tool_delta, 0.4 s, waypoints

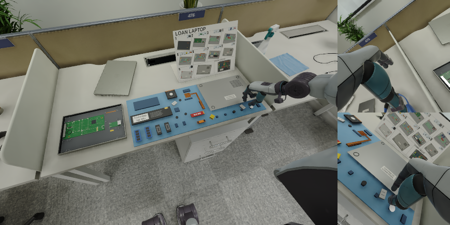R 449 628 471, 0 100 -1, -50 0 87, 4, tips 21 40 153, 24 76 155, 9 54 93. L -706 407 270, 0 100 0, 29 0 -96, 119, tips 21 13 152, 30 -130 154, 6 -130 154. Base. Head -17 58. Camera 1430, 0 85 53, 100 0 0

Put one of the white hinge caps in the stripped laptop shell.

R510501503500500500496t501504499i501496499m500500499 L500500500 B500500500
